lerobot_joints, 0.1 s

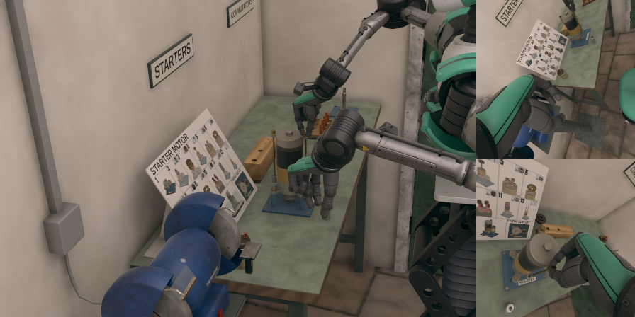R joints 106 51 -117 126 55 -88 119, 424 -194 242, 1 1 -100, 77 -64 0, 0, tips 11 36 124, 16 55 125, 7 45 63, -10 43 56, -22 42 51. L joints 101 120 -90 130 116 -72 -42, 274 371 343, 0 -1 -100, -64 77 -1, 24, tips 15 -27 124, 23 -67 125, 6 -66 125, -10 -41 66, -21 -39 60. Torso joints 394. Base. Camera 74 1404 956, 29 -85 -44, -95 -30 -5
{"right_j1.pos": 105.8, "right_j2.pos": 50.7, "right_j3.pos": -117.2, "right_j4.pos": 126.2, "right_j5.pos": 54.8, "right_j6.pos": -88.4, "right_j7.pos": 119.3, "right_grip.pos": 0, "right_thumb_x.pos": 10.9, "right_thumb_y.pos": 35.7, "right_thumb_z.pos": 124.0, "right_index_x.pos": 16.4, "right_index_y.pos": 54.6, "right_index_z.pos": 125.3, "right_middle_x.pos": 6.6, "right_middle_y.pos": 44.9, "right_middle_z.pos": 62.8, "right_ring_x.pos": -10.0, "right_ring_y.pos": 43.0, "right_ring_z.pos": 55.8, "right_little_x.pos": -21.9, "right_little_y.pos": 42.0, "right_little_z.pos": 50.9, "left_j1.pos": 101.3, "left_j2.pos": 120.3, "left_j3.pos": -89.7, "left_j4.pos": 130.2, "left_j5.pos": 116.2, "left_j6.pos": -71.8, "left_j7.pos": -41.6, "left_grip.pos": 25, "left_thumb_x.pos": 14.7, "left_thumb_y.pos": -27.4, "left_thumb_z.pos": 124.0, "left_index_x.pos": 23.4, "left_index_y.pos": -67.2, "left_index_z.pos": 125.0, "left_middle_x.pos": 6.2, "left_middle_y.pos": -66.5, "left_middle_z.pos": 124.7, "left_ring_x.pos": -9.8, "left_ring_y.pos": -40.5, "left_ring_z.pos": 66.0, "left_little_x.pos": -21.1, "left_little_y.pos": -39.2, "left_little_z.pos": 59.8, "t1.pos": 393.7, "forward.pos": 0.0, "left.pos": 0.0, "turn_left.pos": 0.0}

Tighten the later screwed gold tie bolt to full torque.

{"right_j1.pos": 105.6, "right_j2.pos": 50.6, "right_j3.pos": -117.0, "right_j4.pos": 126.2, "right_j5.pos": 55.2, "right_j6.pos": -89.4, "right_j7.pos": 120.6, "right_grip.pos": 0, "right_thumb_x.pos": 26.1, "right_thumb_y.pos": 65.2, "right_thumb_z.pos": 110.6, "right_index_x.pos": 21.4, "right_index_y.pos": 30.3, "right_index_z.pos": 113.2, "right_middle_x.pos": 6.6, "right_middle_y.pos": 44.9, "right_middle_z.pos": 62.7, "right_ring_x.pos": -10.2, "right_ring_y.pos": 43.2, "right_ring_z.pos": 55.6, "right_little_x.pos": -21.5, "right_little_y.pos": 42.1, "right_little_z.pos": 51.1, "left_j1.pos": 101.3, "left_j2.pos": 120.4, "left_j3.pos": -89.6, "left_j4.pos": 130.4, "left_j5.pos": 116.2, "left_j6.pos": -71.9, "left_j7.pos": -41.5, "left_grip.pos": 26, "left_thumb_x.pos": 14.5, "left_thumb_y.pos": -27.3, "left_thumb_z.pos": 124.0, "left_index_x.pos": 23.4, "left_index_y.pos": -67.2, "left_index_z.pos": 125.0, "left_middle_x.pos": 6.2, "left_middle_y.pos": -66.6, "left_middle_z.pos": 124.7, "left_ring_x.pos": -9.8, "left_ring_y.pos": -40.5, "left_ring_z.pos": 66.0, "left_little_x.pos": -20.8, "left_little_y.pos": -39.2, "left_little_z.pos": 59.9, "t1.pos": 393.6, "forward.pos": 0.0, "left.pos": 0.0, "turn_left.pos": 0.0}
